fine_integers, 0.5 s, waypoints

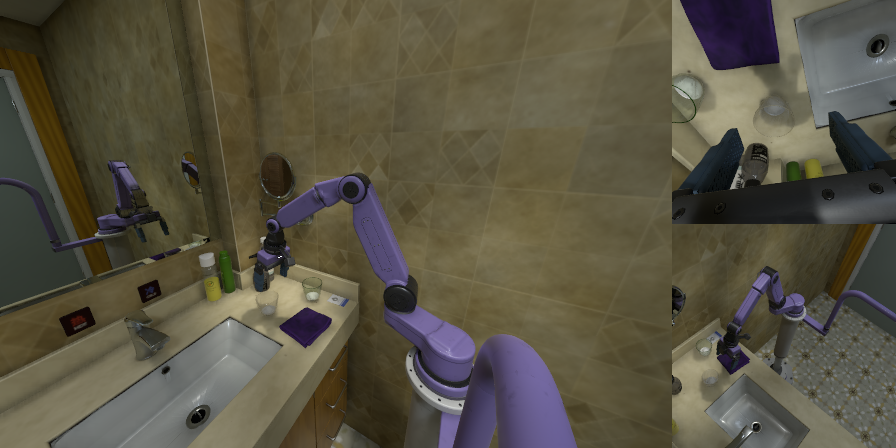R 543 -12 200, 23 -3 -97, 10 100 0, 94. Camera 26 459 620, 47 -83 -32, -87 -49 0
54331,-1161,19955,1390,29008,-212,9400

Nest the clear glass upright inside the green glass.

61817,-5080,13512,1919,27964,-302,9400
